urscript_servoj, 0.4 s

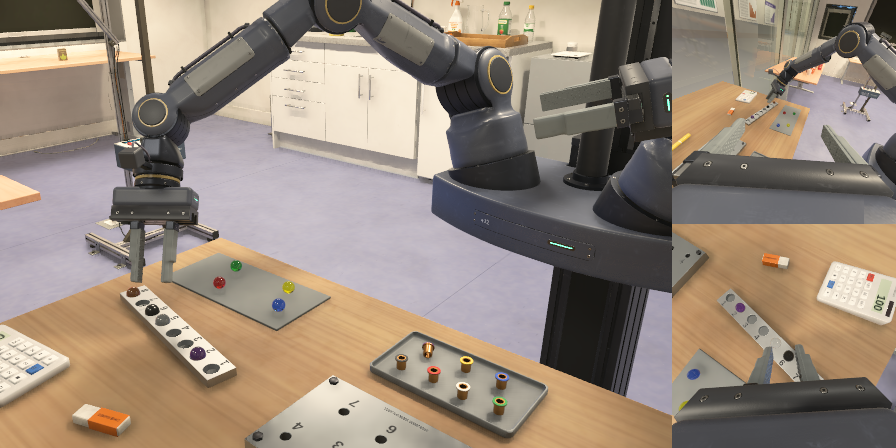R joints 2 61 -32 60 49 51 89, 683 -286 73, 37 37 -85, 71 -70 0, 31. L joints 11 3 -7 128 70 60 51, 395 124 318, 42 -87 -27, -89 -45 5, 110. Torso joints 529. Camera 997 433 447, -63 -68 -37, -73 68 0
servoj([0.0344, 1.0631, -0.5650, 1.0401, 0.8553, 0.8988, 1.5488]) # right
rq_move(183) # right
servoj([0.1851, 0.0447, -0.1183, 2.2383, 1.2225, 1.0487, 0.8868]) # left
rq_move(0) # left
set_torso([0.529])

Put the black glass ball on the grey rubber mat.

servoj([0.0990, 1.1066, -0.5414, 0.9508, 0.8284, 0.9855, 1.4659]) # right
